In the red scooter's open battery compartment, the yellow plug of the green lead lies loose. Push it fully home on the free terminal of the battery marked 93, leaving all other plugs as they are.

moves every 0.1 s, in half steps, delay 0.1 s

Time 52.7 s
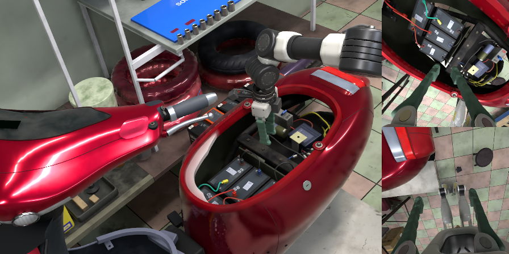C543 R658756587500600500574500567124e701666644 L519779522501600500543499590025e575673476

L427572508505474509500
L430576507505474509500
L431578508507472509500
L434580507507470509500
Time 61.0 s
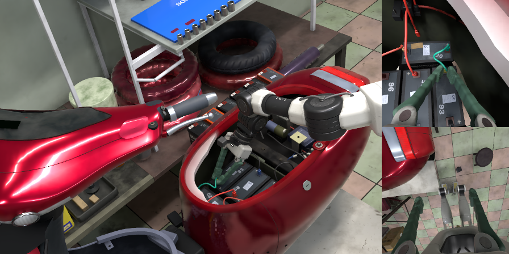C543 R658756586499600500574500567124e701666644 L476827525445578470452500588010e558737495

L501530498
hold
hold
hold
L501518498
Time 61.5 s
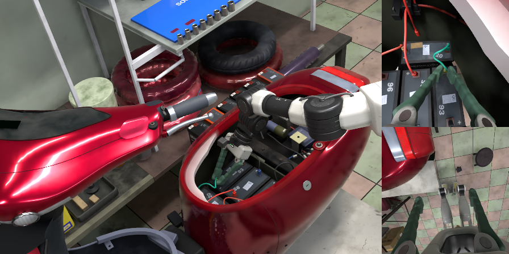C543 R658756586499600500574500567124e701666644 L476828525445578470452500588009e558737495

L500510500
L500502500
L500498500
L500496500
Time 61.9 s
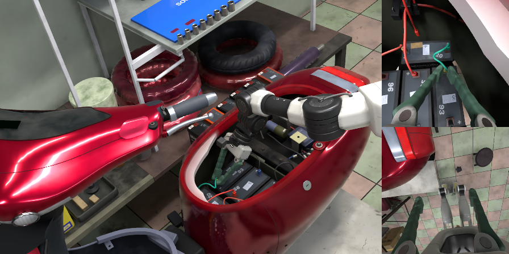C543 R657756586500600500574500567124e701666644 L476828525446579470452500588009e558736495

hold
hold
L500496500500500500516
hold
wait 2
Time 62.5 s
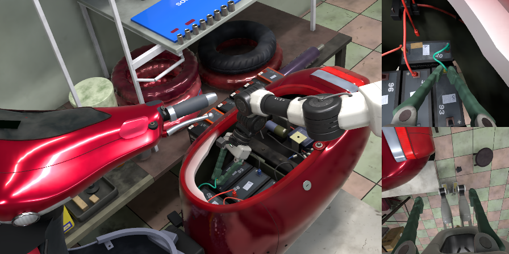C543 R657756586500600500574500567124e701666644 L476827525446579470452500588015e558736495

hold
hold
L506496502501502498500
L515484506502506494500
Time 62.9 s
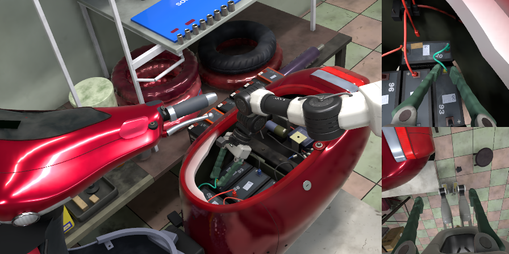C543 R657756586500600500574500567124e701666644 L476827525446579470452500588026e558736495

L526466511503510493500
L537450511505514489500
L544436510505518487505e502452455
L549424508504518486500e504440454
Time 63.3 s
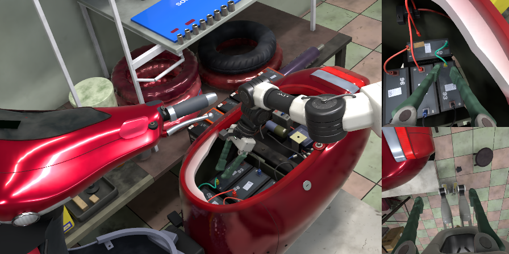C543 R658756587500600500574500567124e701666644 L482818527449583478461501592026e558731488

L550418506504518484514e507436457
L547416502504516484500e509434463
Re499498497 L539418501504516484512e511442468
L528426501504514486500e510458476
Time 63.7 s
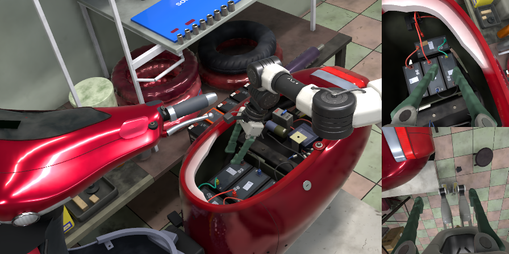C543 R658756586500600500574500567124e701666644 L493800529455588488474500596042e559718478

L522432499503512488503e510460482
L515436500502512490500e509456489
L509442499502510490500e509456493
L504466500500506494500e506470502
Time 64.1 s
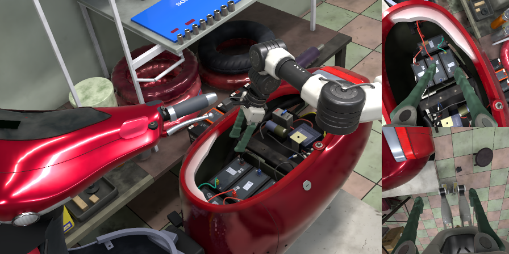C543 R658756587500600500574500567124e701666644 L497785529461592494483499599050e562708473

L500488500e503486503
hold
hold
hold
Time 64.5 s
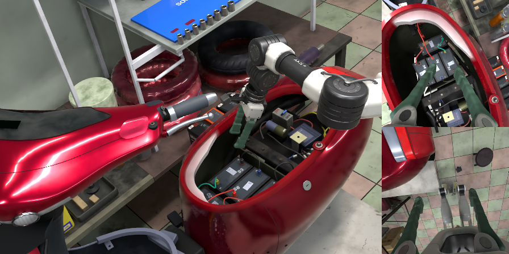C543 R657756587500600500574500567124e702666644 L497782528463593495485499599050e563704473

hold
hold
hold
hold
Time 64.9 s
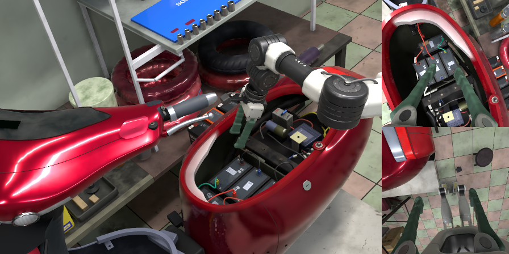C543 R658756587500600500574500567124e702666644 L497782528463593495485500599050e563704473

hold
hold
hold
hold
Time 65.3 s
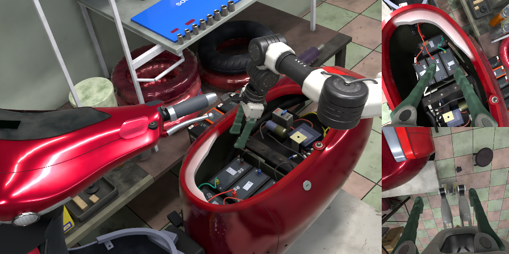C543 R658756586500600500574500567124e702666644 L497782528463593495485500599050e563704473

done
